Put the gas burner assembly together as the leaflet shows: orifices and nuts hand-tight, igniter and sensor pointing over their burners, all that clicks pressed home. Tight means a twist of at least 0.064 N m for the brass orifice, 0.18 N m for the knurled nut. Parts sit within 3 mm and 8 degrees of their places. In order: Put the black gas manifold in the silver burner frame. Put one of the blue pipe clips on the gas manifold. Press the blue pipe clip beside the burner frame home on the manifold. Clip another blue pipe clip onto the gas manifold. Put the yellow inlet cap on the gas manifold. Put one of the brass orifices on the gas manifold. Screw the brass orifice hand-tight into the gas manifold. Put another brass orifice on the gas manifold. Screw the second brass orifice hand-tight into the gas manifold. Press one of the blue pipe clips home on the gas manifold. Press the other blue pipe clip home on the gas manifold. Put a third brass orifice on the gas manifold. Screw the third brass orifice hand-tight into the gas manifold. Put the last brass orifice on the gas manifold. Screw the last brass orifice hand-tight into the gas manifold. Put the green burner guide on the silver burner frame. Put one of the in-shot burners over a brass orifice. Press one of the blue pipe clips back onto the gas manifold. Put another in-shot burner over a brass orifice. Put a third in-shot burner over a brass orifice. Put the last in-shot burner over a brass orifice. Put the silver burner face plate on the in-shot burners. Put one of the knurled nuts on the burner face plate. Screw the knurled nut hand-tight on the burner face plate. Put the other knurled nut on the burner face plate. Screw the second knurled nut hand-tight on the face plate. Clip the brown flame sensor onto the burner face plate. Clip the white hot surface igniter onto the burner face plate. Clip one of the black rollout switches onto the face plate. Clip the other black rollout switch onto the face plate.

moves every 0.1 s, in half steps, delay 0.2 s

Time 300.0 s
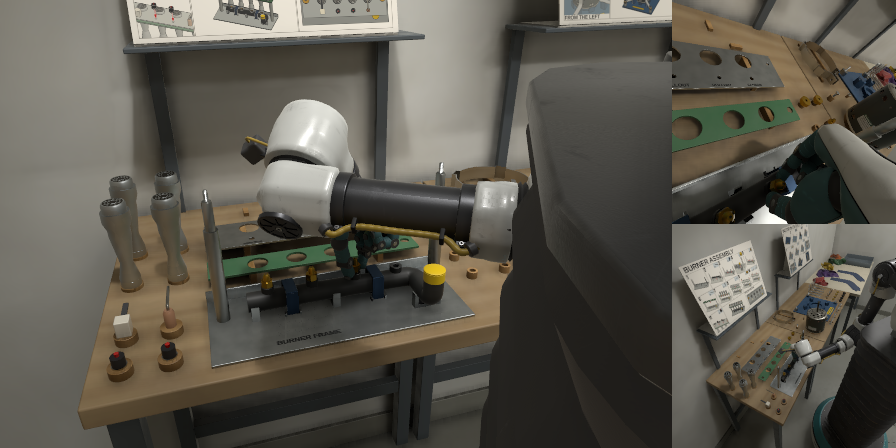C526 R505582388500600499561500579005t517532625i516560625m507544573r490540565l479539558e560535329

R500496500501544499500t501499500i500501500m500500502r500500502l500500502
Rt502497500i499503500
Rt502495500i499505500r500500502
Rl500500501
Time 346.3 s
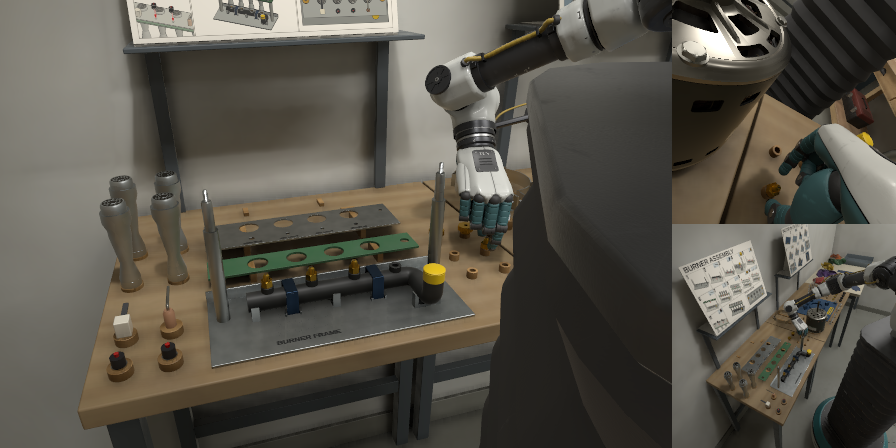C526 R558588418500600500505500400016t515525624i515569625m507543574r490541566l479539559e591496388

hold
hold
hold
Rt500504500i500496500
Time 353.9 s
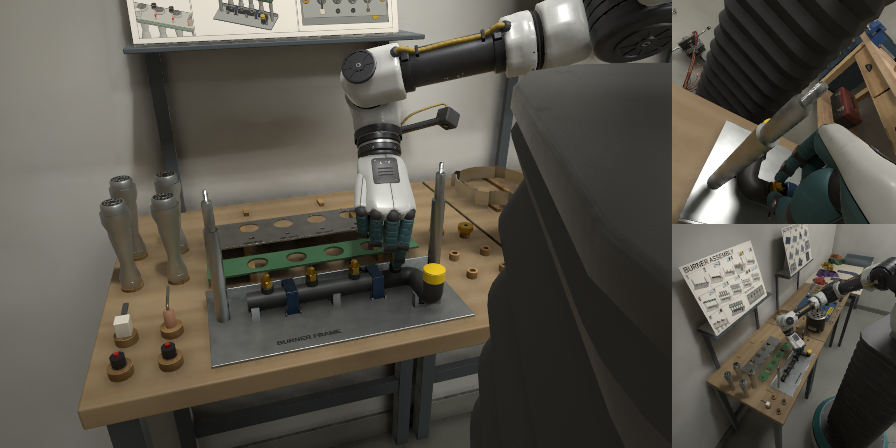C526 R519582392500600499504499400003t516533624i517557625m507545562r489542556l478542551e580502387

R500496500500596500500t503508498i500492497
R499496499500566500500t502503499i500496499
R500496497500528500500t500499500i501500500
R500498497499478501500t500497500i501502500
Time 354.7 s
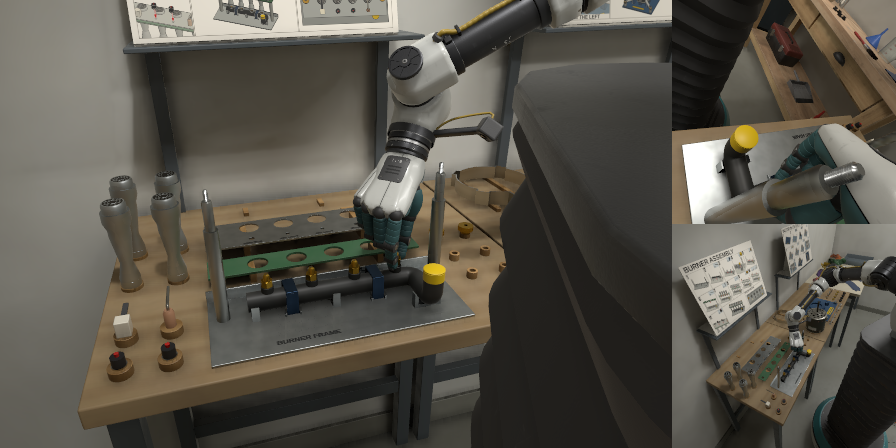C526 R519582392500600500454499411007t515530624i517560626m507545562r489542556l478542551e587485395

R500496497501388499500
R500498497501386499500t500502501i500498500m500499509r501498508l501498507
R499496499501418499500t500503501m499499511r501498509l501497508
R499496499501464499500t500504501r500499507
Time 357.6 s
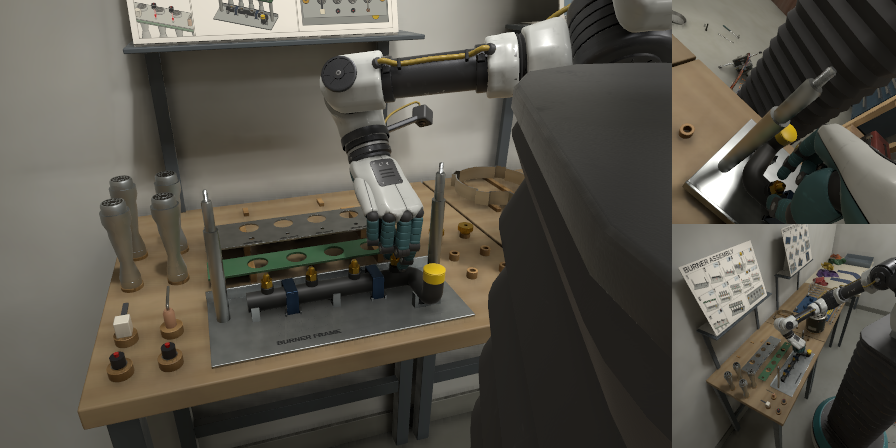C526 R519582392499600499547500412008t515530624i516563625m506544574r490540567l479539560e573512380

R501498501501600499500t500504500i500499500l500500499
R500496500500612500500t500503499i500498499
R499496499500610500500t502506498i501493498m500500498r500500498l500500499
R500496497500604500500t503510497i502489497m500500497r500500497l500500497
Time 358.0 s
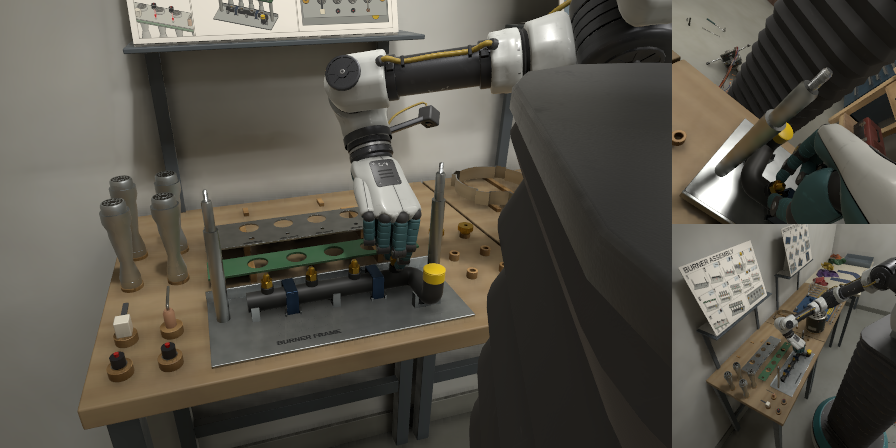C526 R519582392500600500522500403005t514532624i516559625m506544574r490540566l479539559e577506384

R499496499499600501500i502489497m500500497
R499496499499578501500t501505499i500495499m500500499r500500499l501500500
R500496497t500499500i500501500m500500502r500500502l500500502
R500496497500494500500t500498500i500503500
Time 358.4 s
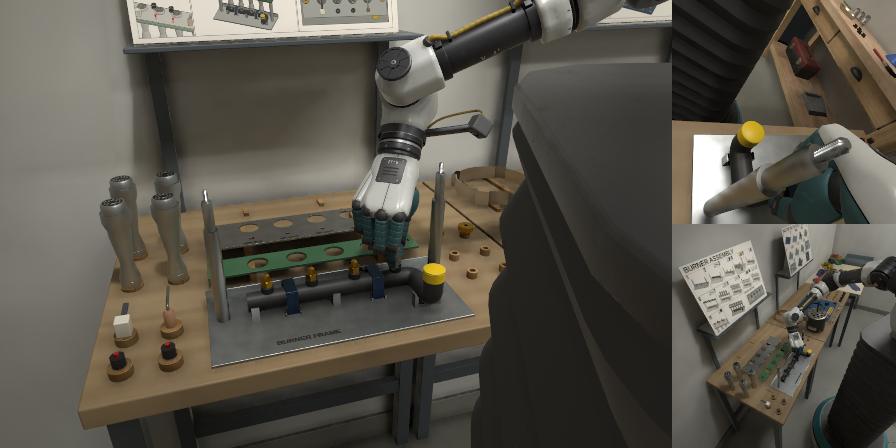C526 R519582392500600500454500411003t514533624i516558625m506544572r491540563l479539557e587486394

R500496497500450500500
R499496499500422500500
R498496496500406500500i499502500
R500496497500398500500r500500501l500500501
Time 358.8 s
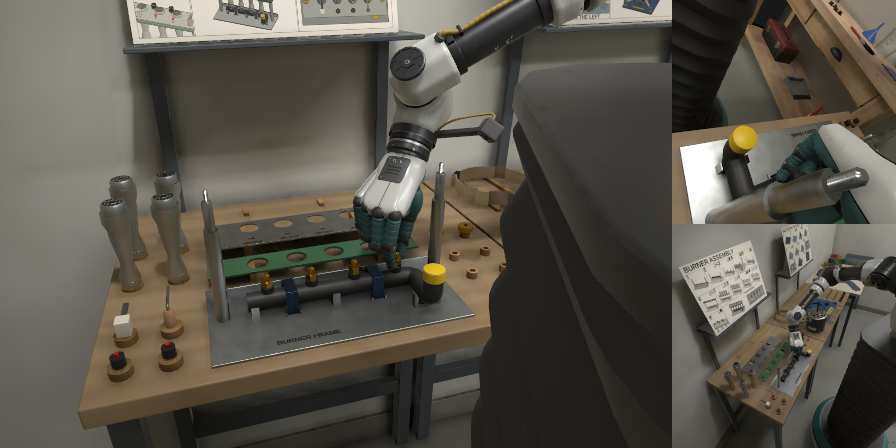C526 R519582392500600500451500413006t514531624i516560625m506544574r491540565l479539558e587484395

R500498497500390500500t501499500i499502500
R499498499501384499500
R497496497501404499500t501501500i500499500
R497496497501448499500t501506499i501494499m500500499r499500499l501500499
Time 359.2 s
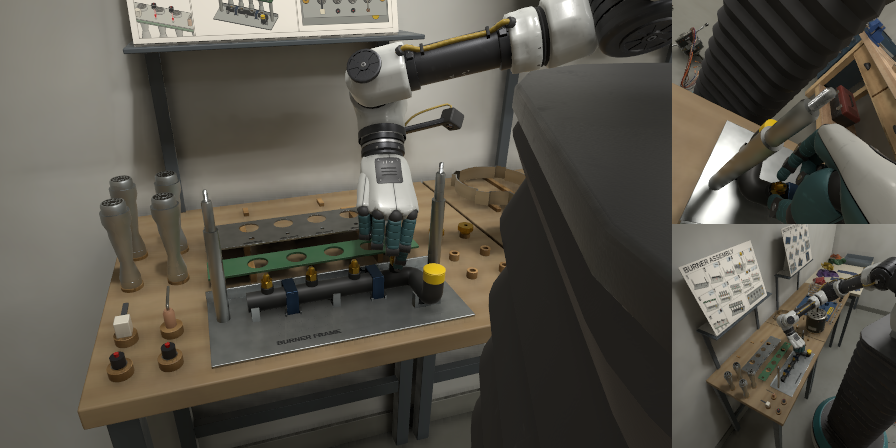C526 R519582392499600499514499401007t514530624i515562625m506544574r491540566l478539559e579504386

R501498499501508499500t501510497i501490497m500500497r500500497l501500497
R503500500501568499500t500500501i500498501m500500501r500500501l500500501
R503498500501602499500t500501500i500499500m500500501r500500501l500500501
R500498500500612500500t502506498i501495498m500500499r500501499l500500499
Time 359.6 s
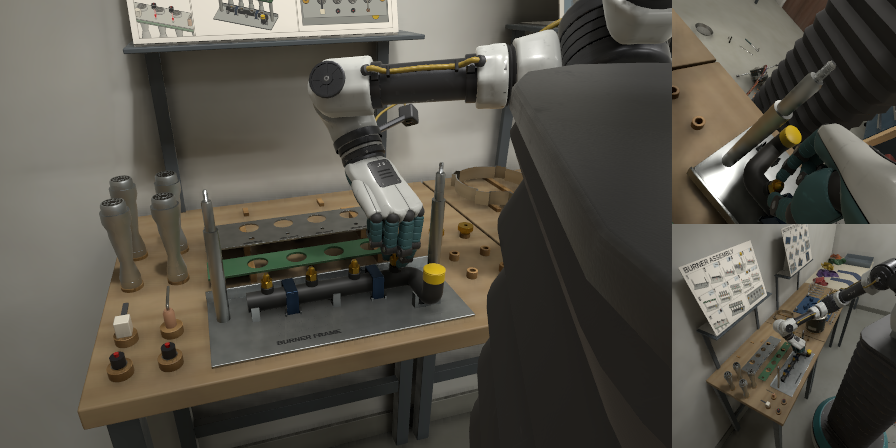C526 R519582392499600499550500414003t515533623i516559624m506544572r490540565l479539558e572513379

R499496499500610500500t503511497i502491496m500500497r500500497
R499496499500604500500m500500497r500500497l501500497
R500494497499600501500m500500498
R498494496499574501500t501504499i500496499
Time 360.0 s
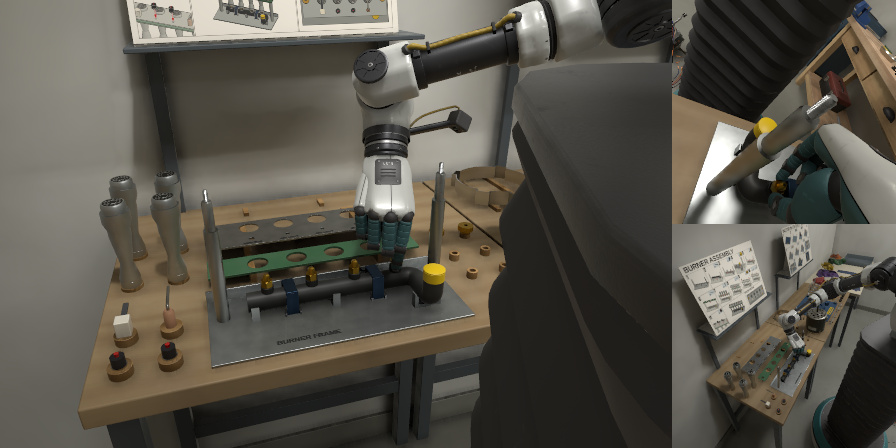C526 R519582392500600500484500401004t514532624i516559625m506544572r490540564l479539557e583496390

Rt500499500i499500500m500500501r500500501l499500501
R498496496500488500500t500498500i500501500
R500496497500446500500
R499496499500420500500m500500501
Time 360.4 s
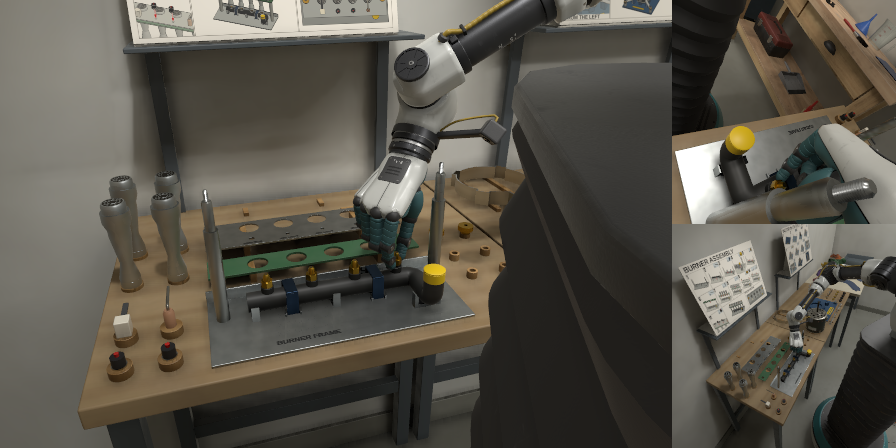C526 R519582392500600500440500420005t514532624i516560625m506544570r490540562l479539556e588480396

R499496499500406500500
R500498497500398500500i499501500m500500501r500500501l501500501
R500498497500390500500i499502500m500500502r500500502l501500502
R500498497501382499500t501500501i499501501m500499503r500500503l501500502
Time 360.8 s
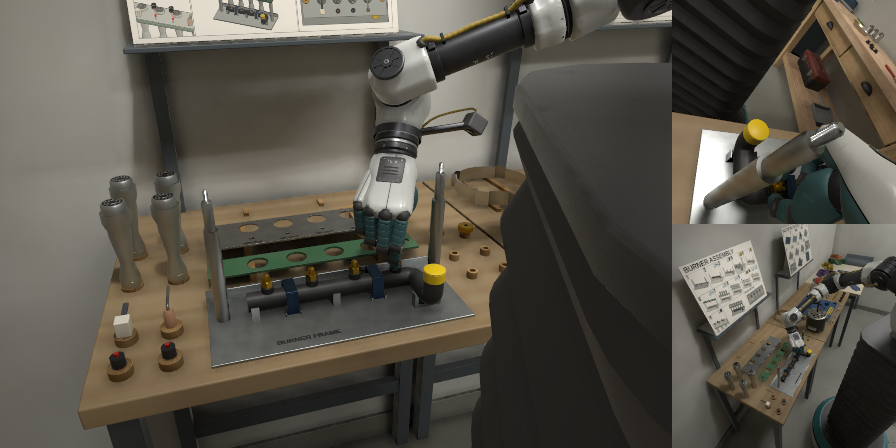C526 R519582392499600500480500402006t514531624i516561625m507544572r490540563l478539557e584494391

R499496499503408497500t501503501i500497501
Rt501504500l500500501
R500498500501516499500t501506499i501495499m500500499r500500499
R501500499501572499500t501509497i502491496m500500497r500500497l500500498
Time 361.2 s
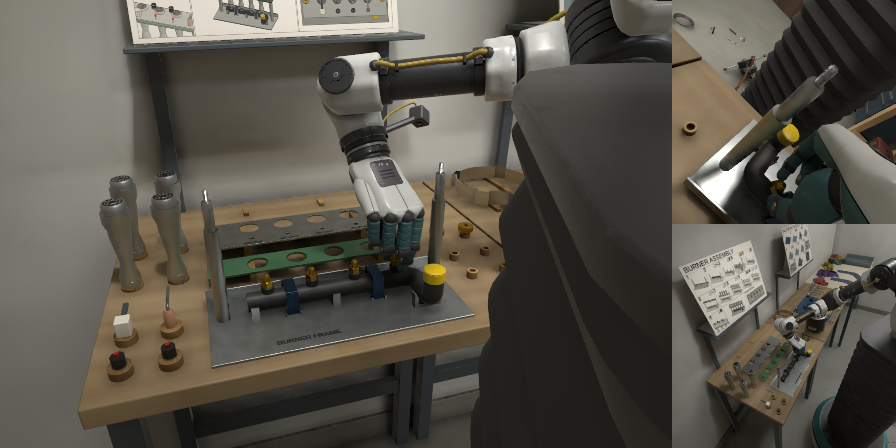C526 R519582392499600499549500413006t515531625i515562626m507543574r490540566l479539559e572512380

R503498500499606499500t500507498i501494497
R501496499499614499500t502507498i501494498m500500497r500500497l501500497
R501496499500610500500t503511497i501491497m500500497r500500497l501500497
R500496497500604500500t504512497i501489497m500500497r500500497
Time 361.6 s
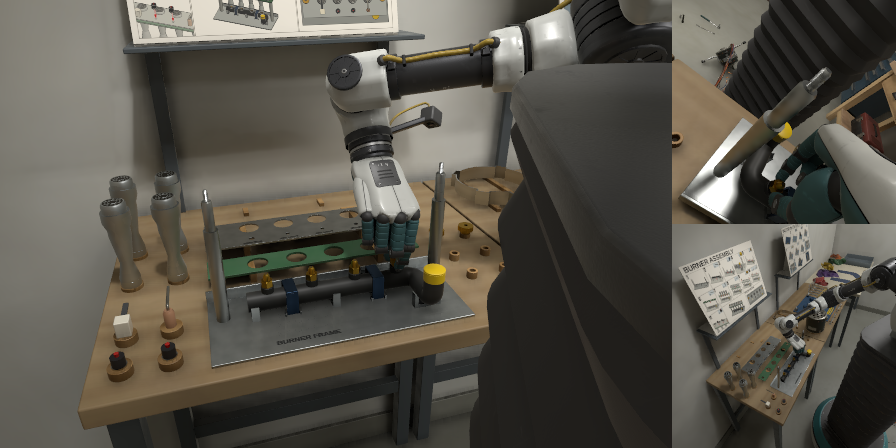C526 R519582392500600500519500402003t513533624i516559625m507543572r490540564l479539558e577506385

R500496497499598501500t504510497i501490497l500500498
R500496497499572501500t502504499i501496499m500500499r499500500l500501500
R501496496500534500500t500499500i500501500m500500502r500500502l500500501
R501496496500484500500t500497500i500503500
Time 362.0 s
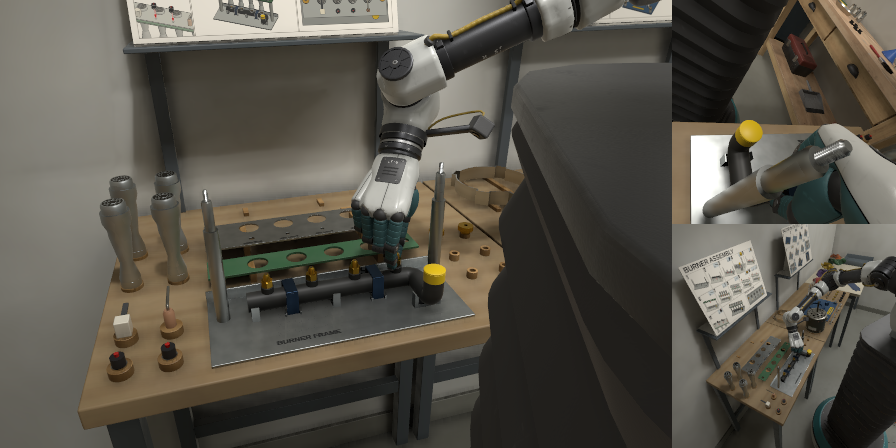C526 R518582392500600500452500412002t513534624i516559625m507543569r491540561l479539555e587486394

R501496496500440500500
R500496497500414500500
R499496499500402500500
R499498499500396500500t501500500i500501500m500500501r500500501l500500502
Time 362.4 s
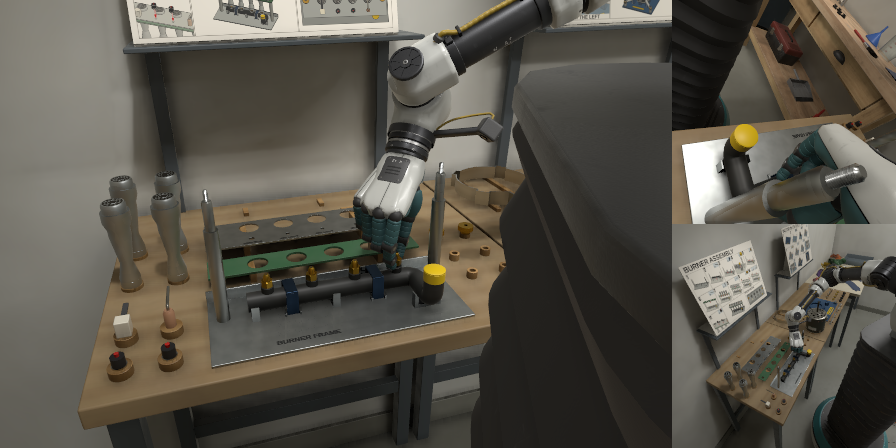C526 R519582392500600500454500411006t512531624i516561625m507543571r491540562l479539556e587485395

R500498497501388499500t502499500m500500502r500500502
R500498497501386499500t502503500i500498500m499500503r499501503l500500503
R499496499501418499500
R499496499500464497500t501507498i500494498m500500499r500501499l500500499
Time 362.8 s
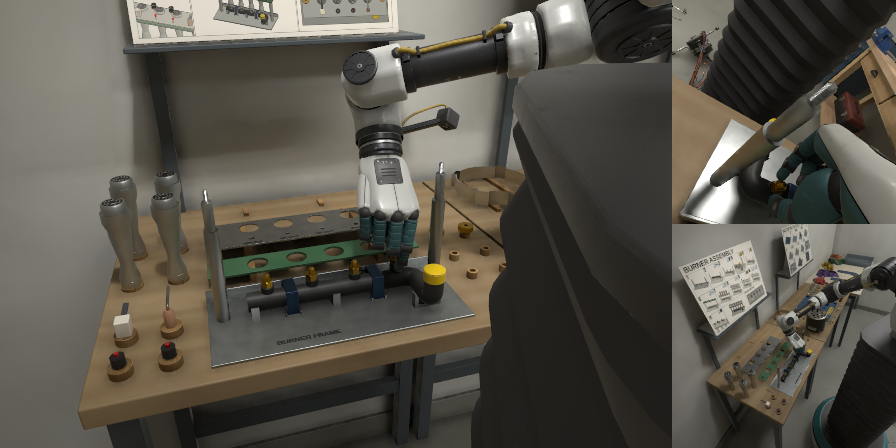C526 R519582392499600500511500401007t513531624i516562625m507543572r491540563l479539557e578505385

R501498499503528497500t501511497i501490497m500500497r500500497
R501500499501580499500t501508497i501492497m500500497l501500497
R501498499500610500500t501509498i501492498m500500497r500500497
R501496499500612500500t503510497i501492497m500500497r500500497l501501498
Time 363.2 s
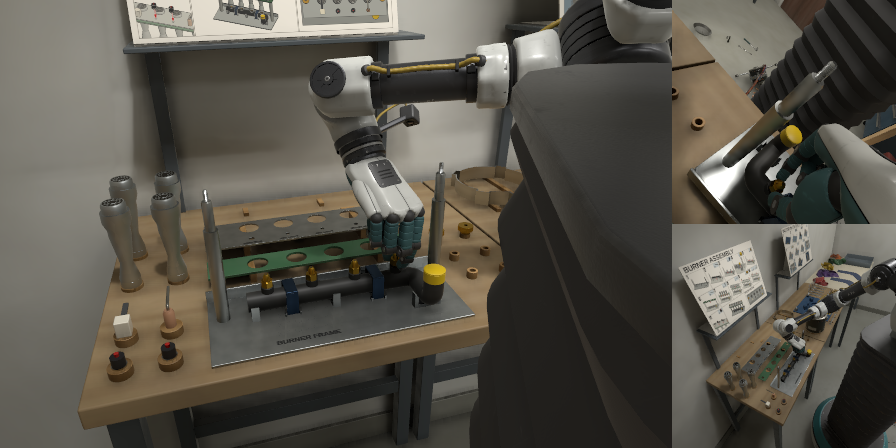C526 R519582392500600500548500412003t515533624i516560625m506543572r490541564l479539558e572513380

R499496499500608500500m500500497l500501498
R499496499500602500500m500500497r500500497l500500498
R500496497499596501500t504508498i501494498l500500498
R500496497499564501500t501503499i500498499m500500501r500501500l501500500
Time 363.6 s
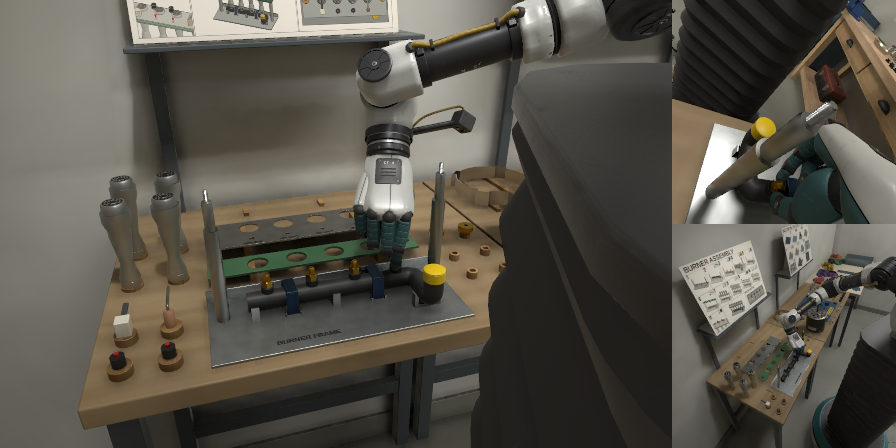C526 R519582392500600500488500401002t513534624i516559625m506544569r490540561l479540555e584495391

R498496496t500499500i500501500r500500502l500500501
Ri500501500
Rt500499500l500500501
hold
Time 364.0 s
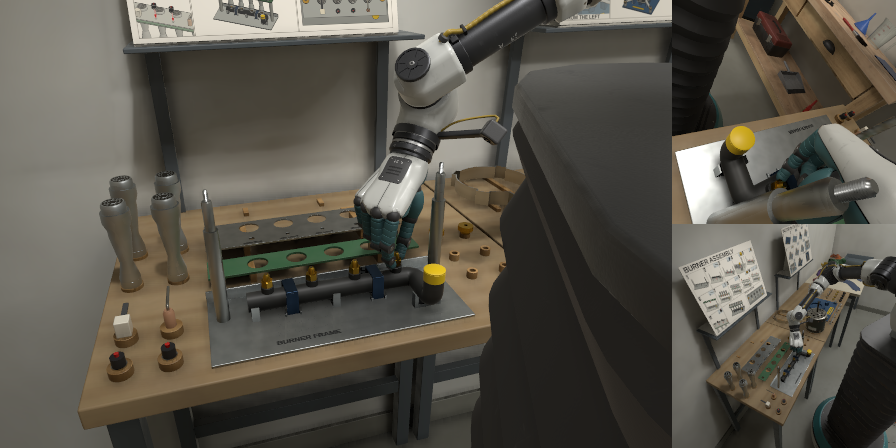C526 R519582392500600500439500420004t513533624i516560624m506544568r490541560l479540554e588480396

hold
R500496497500464500500
R500496497500430500500t500501500
R499496499500406500500
R499498499501400499500
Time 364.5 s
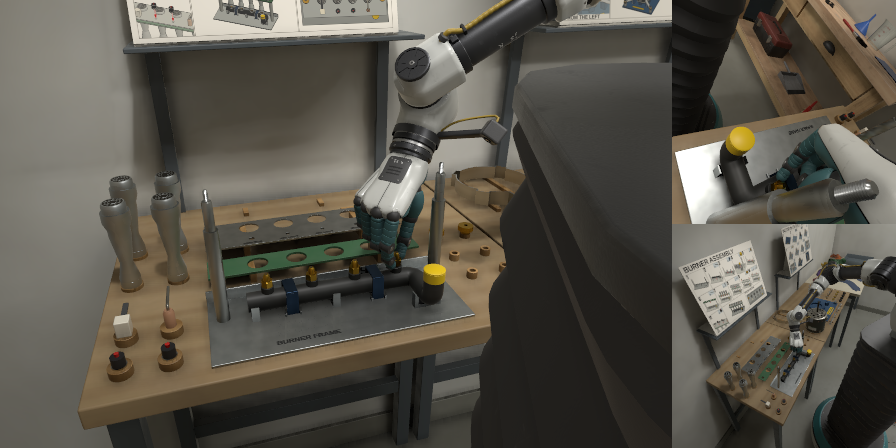C526 R519582392500600500445500417005t513531624i516560624m506544569r490540561l479540555e588482396

R500498497501394499500
R500498497501386499500i500499500
R500496497501390499500t502503501i500498501m500500506r500500505l500499505
R499496499500428497500t502501500i499502500
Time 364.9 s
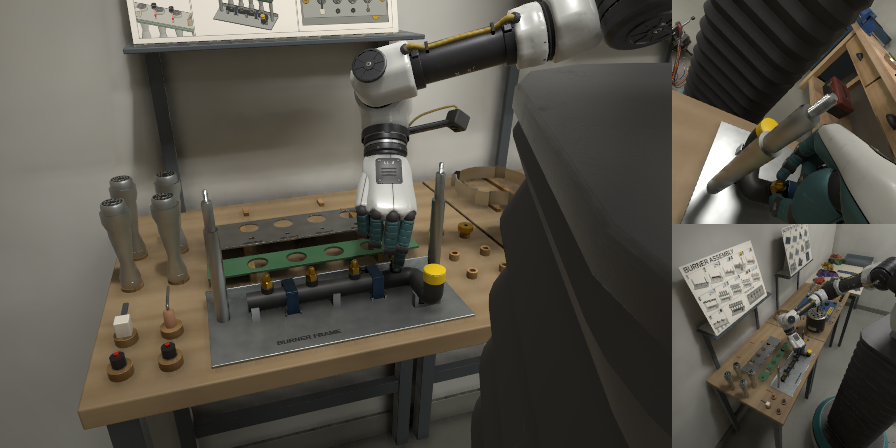C526 R519582392499600500506500400005t513532624i516561625m506544569r490540561l479540555e580502387

R499498499500482497500t502505499i500498499m500500503r500500503l500500503
R501500499501546499500t501509497i501493497m500500497r500501498l501501498
R501500499501590499500t501510497i501492498r500500497
R501496499500610500500t501510497i501492498m500500497r500500497l501500497
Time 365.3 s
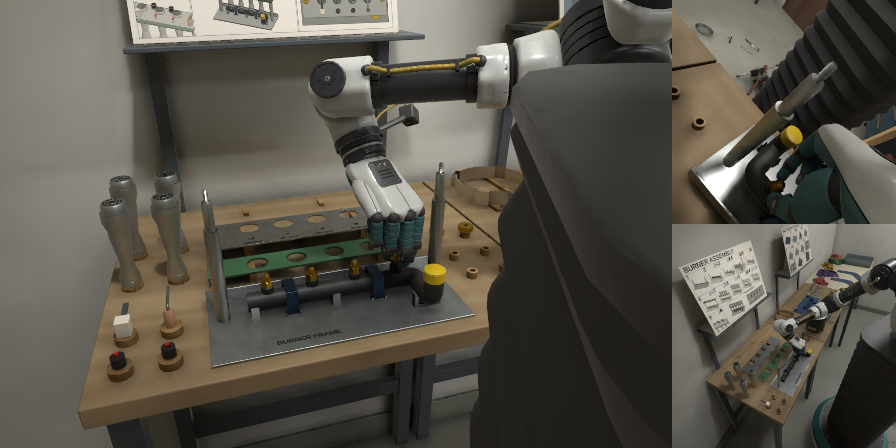C526 R519582392499600499553500415005t515532624i516561625m506544574r490540565l478539559e571513379

R500496497500612500500i501493498m500500497r500500497l500500498
R500496497500608500500t503510497m500500497l500500498
R499496499499600501500m500500497r499500497l500500498
R499496499499586501500t503507498i501495498m500500499r500500499
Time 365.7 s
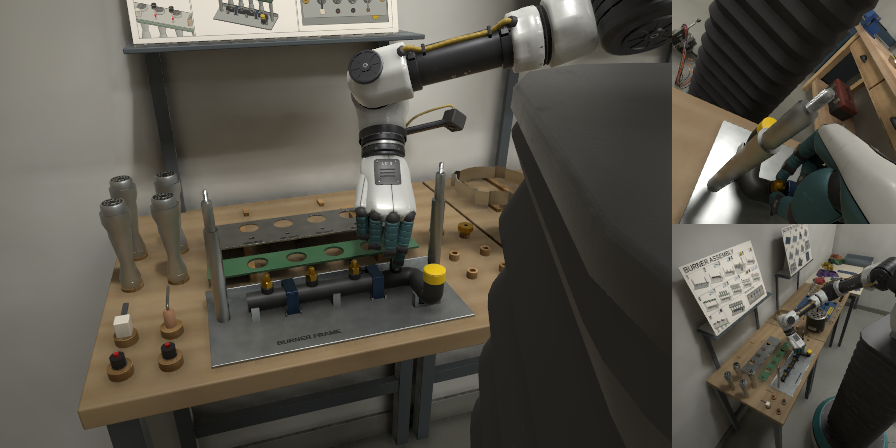C526 R519582392500600500491500400002t513534624i516558624m507544570r491540562l479540556e583498389

R498496496499552501500t500501500i500499500m500500501r500500501l500500501
R498496496500508500500t500498500i500501500m500500502
R498496496500460500500i500501500
R500496497500426500500
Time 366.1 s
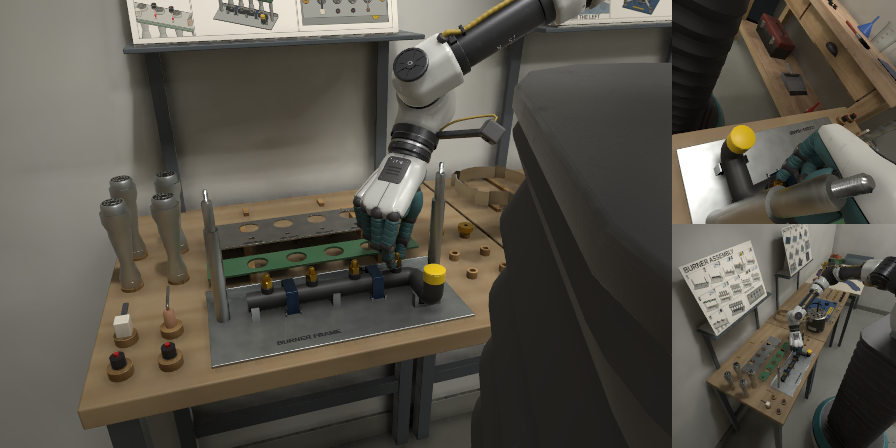C526 R519582392500600500440500420003t513534624i516559624m507544568r490540560l479540554e588481396

R500496497500406500500
R499498499500398500500
R499498499500392500500
R499498499501384499500
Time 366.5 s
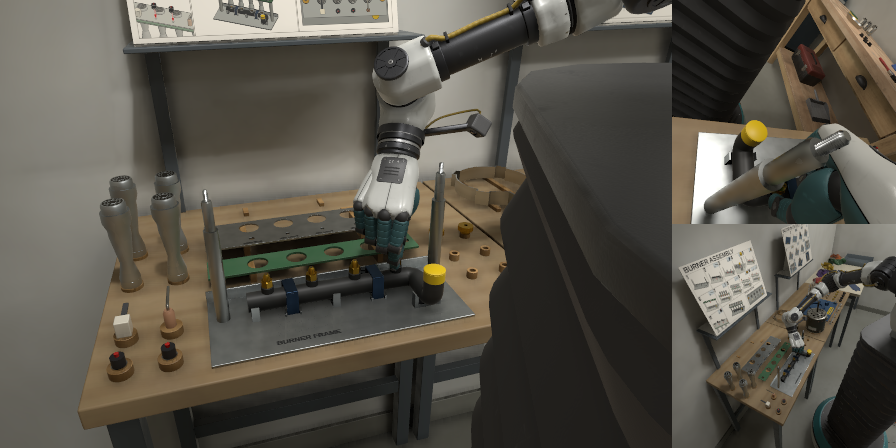C526 R519582392499600500475500403006t514531624i516560625m507544569r490540561l479540555e585493391

R500496497501396499500t502502500m499500505r500500505l500499504
R500496497501438499500t502506499i500496499m500500503r500500503l500499503
R501498499501496499500t502510498i501492498m500500498r499501499l500500499
R501500499501558499500t501510497m500500497r500500497l501501497
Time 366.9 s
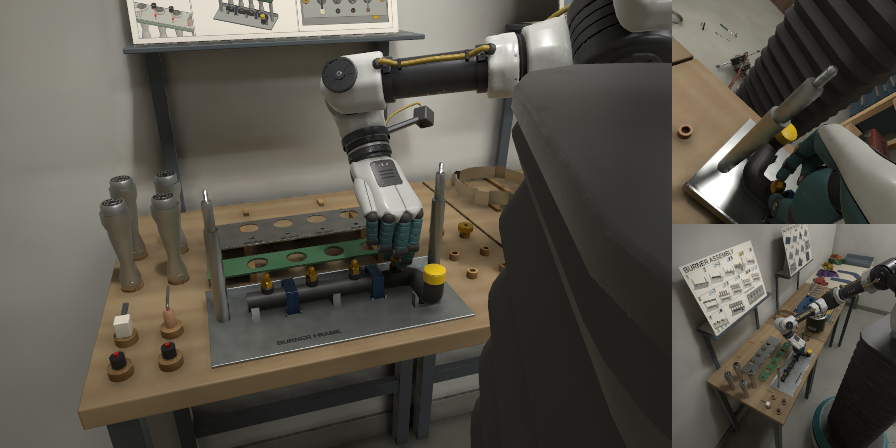C526 R519582392499600499546500411005t514532624i516560625m506544571r490540562l479540557e573512380

R501498499500598497500t501510497i501493498m500500497r500500497
R501496499499612499500i501493498m500500497r500500497l501501498
R499496499500610500500l500500498
R499498499500604500500m500500497r500501497l500500498
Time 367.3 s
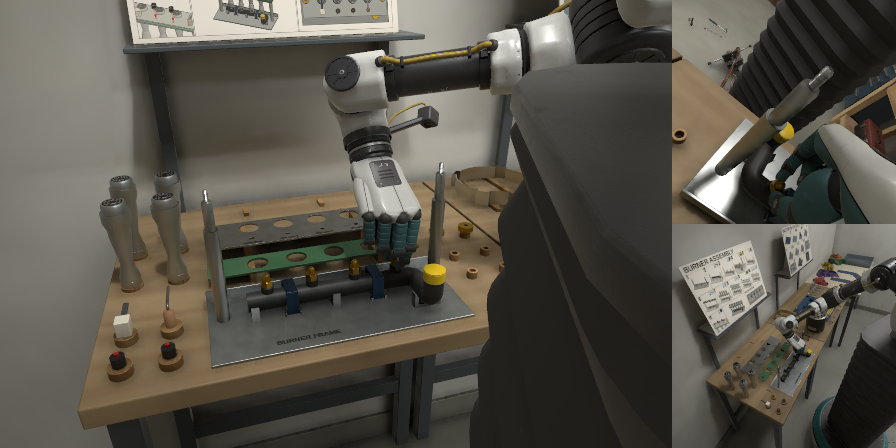C526 R519582392500600500523500403002t514534624i516558624m506544569r490541561l479540556e577507384

R500498497500600500500t504510497m500500497l500500498
R500496497499580501500t502505499i500496499m500500499r500500499l500500499
Rt500501500i500499500m500500502r500499501l500500501
R498496496500498500500t500498500i500502500m500500502
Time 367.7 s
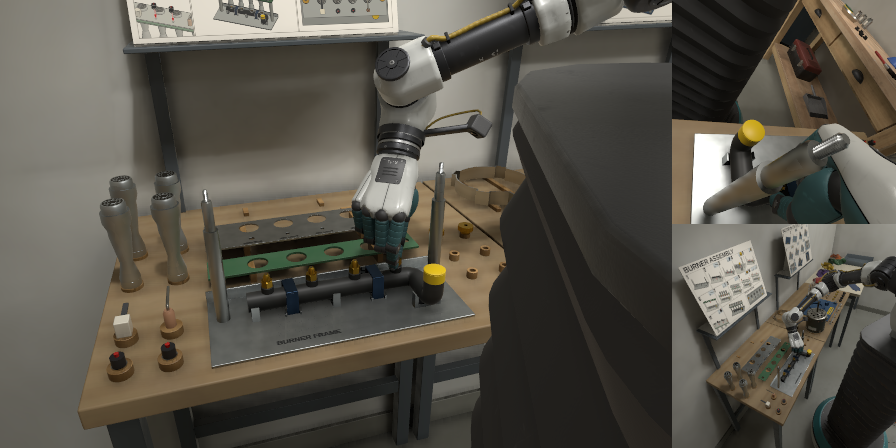C526 R519582392500600500463500407002t513534624i516558624m507544566r490541558l479540553e587487394

R498498496500452500500
R500498497501422501500
R500498497501404501500
R499496499500396500500
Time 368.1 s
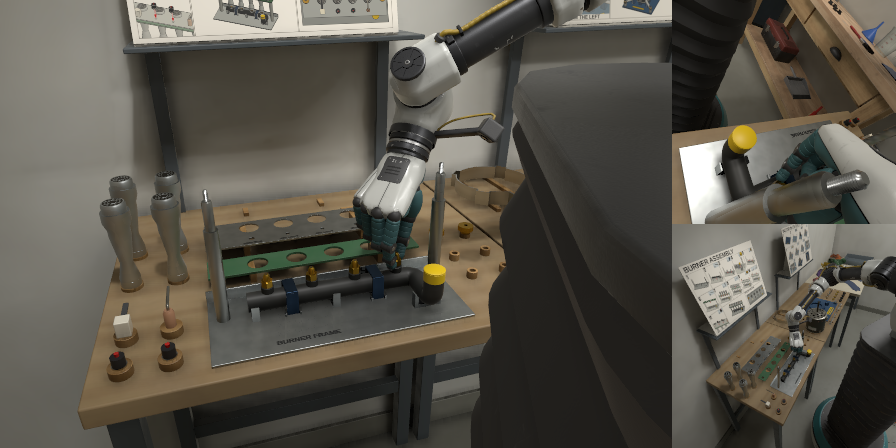C526 R519582392500600500450500413005t513532624i516560625m507544567r490540559l478540554e587484395

R499496499501390499500t500501500
R499496499501382499500
R500496497501404499500t502501500i500501500m500499507r500500507l501499506
R500498497500448497500t502505499i500496499m500499506r500500506l501499505
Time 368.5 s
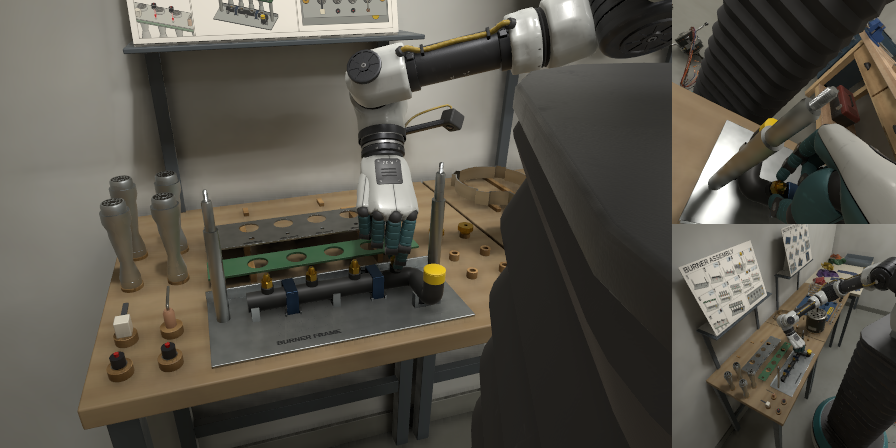C526 R519582392499600499514500401006t513531624i516561625m507544567r490540559l478540554e579504386

R500498500503510497500t502509498i501492498m500500501r500501501l500500501
R500500500501568499500t501510497i501491497m500500497r500500497l500500497
R501498499501602499500i501493498
R501496499499612499500t502509498i501493498m500500497r500500497l501501498
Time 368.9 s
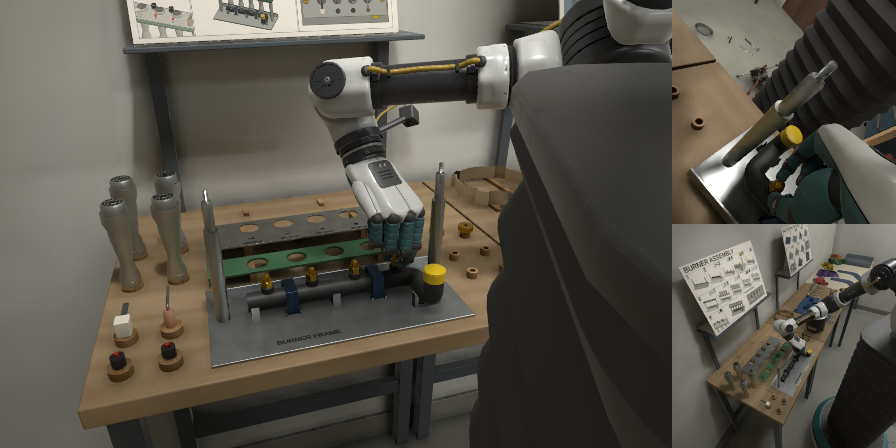C526 R519582392499600499553500415003t515533624i516559624m507543573r490540565l479539559e572513379

R500496497499608501500m500500497l501501498
R499496499499604501500m500500497r499500497l500501498
R500498497500600500500i501492498
R500498497500574500500t502504499i501496499r500500499
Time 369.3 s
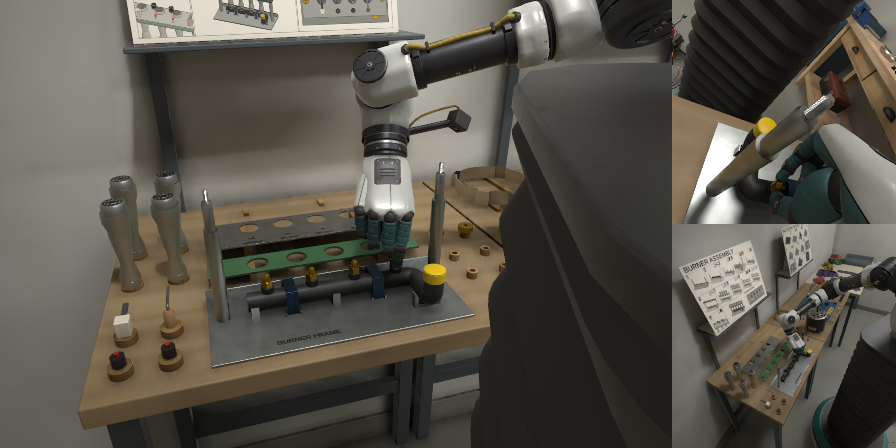C526 R519582392500600500484500401002t513534624i516558624m507543568r491541560l479540555e583496390

R500496497t500499500i500501500m500500501r501500501l501500501
R500496497499488501500t500498500i500502500
R498498496499444501500r500500501
R498498496500416500500
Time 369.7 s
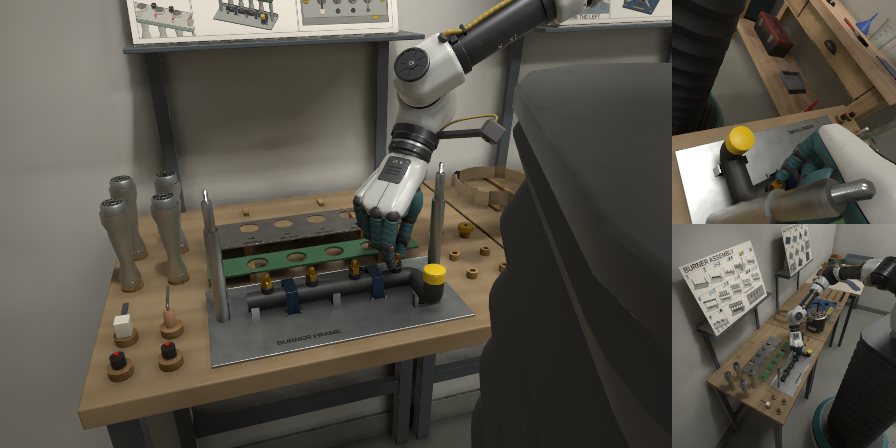C526 R519582392500600500440500420002t513534624i516559625m507543566r490540558l479540553e588480396

R500498497500402500500i500499500
R499496499500396500500
R499496499500388500500
R499496499501384499500t502501500i499502500m499500506r500500505l500499505
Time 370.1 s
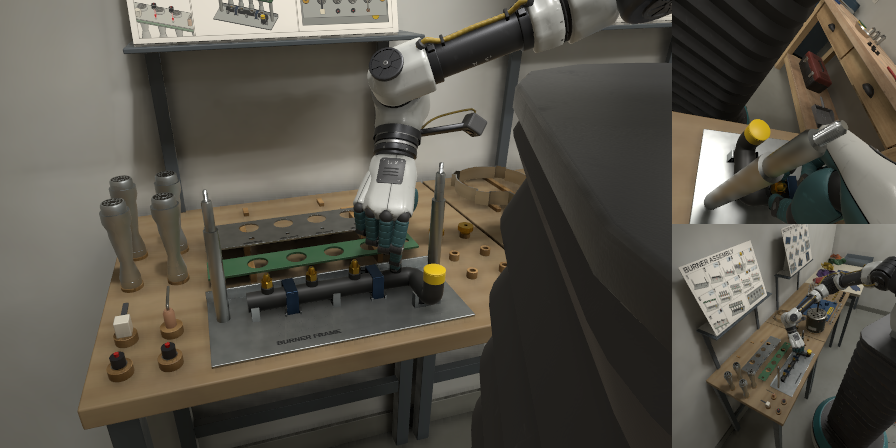C526 R519582392500600500482500402005t513531624i516560625m507543567r491540560l479540554e584495390

R499496499501412499500t502505499i500498499r499500506
R499498499503460497500t502509498i501493498m500501502r499500502l500500501
R501498499503522497500t501511497i501490497m500500497r500500497l500500497
R501500499501576499500r500500497
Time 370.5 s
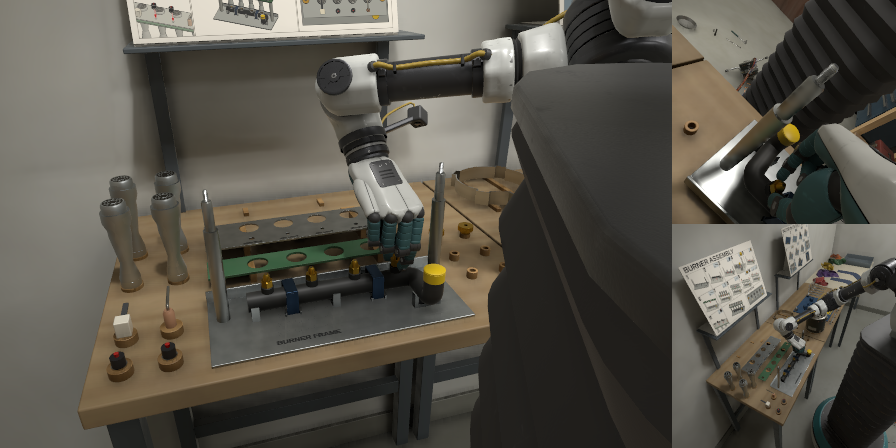C526 R519582392499600499550499413004t515532624i516561625m506543572r490540564l479539558e572513379

R501498499500606500500m500500497r500500497l501500498
R501498499500614500500t502509497i501493498m500500497r500500497l501501498
R500496497500608500500m500500497l500501498
R499496499499604501500t504509498m500500497r500501497l500500498
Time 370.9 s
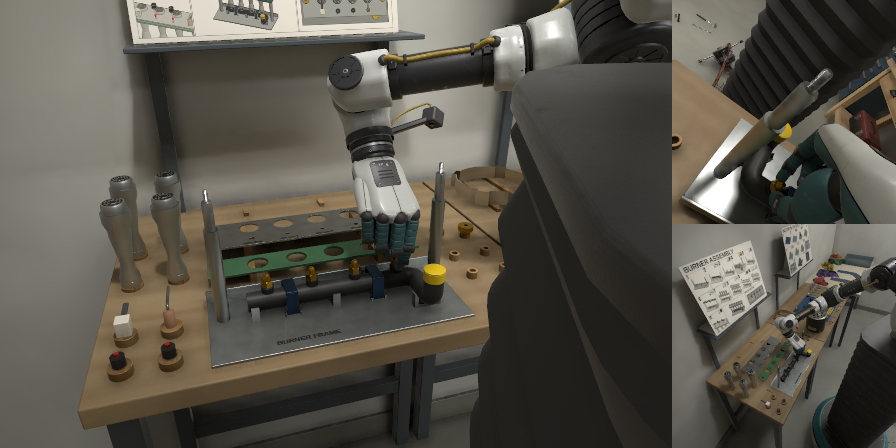C526 R519582392500600500526500403002t514534624i516558624m506543569r490540562l479539556e578505385

R497498497499598501500t503508498i501494498l500500498
R500498497499568501500t501503499i500497499m500500501r499500500l501500500
R500496497500530500500t499499500i500501500r500499502l500500501
hold
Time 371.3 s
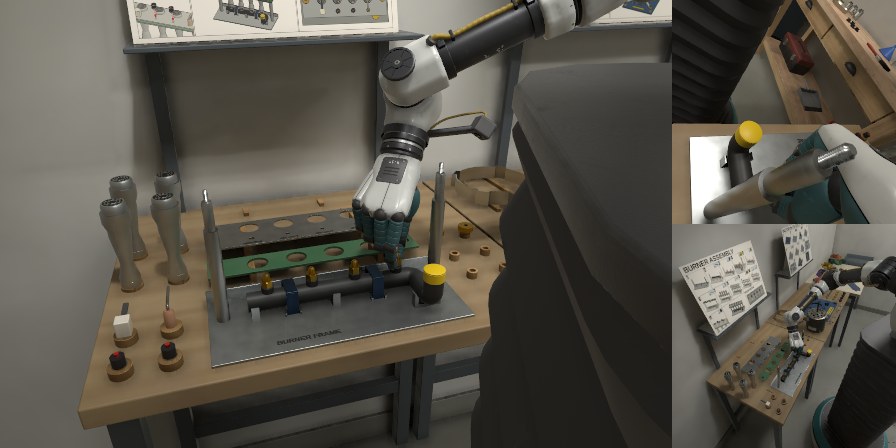C526 R519582392500600500450500413002t514534624i516558624m506544565r490541558l479540553e587485395

hold
hold
hold
R498498496500466500500
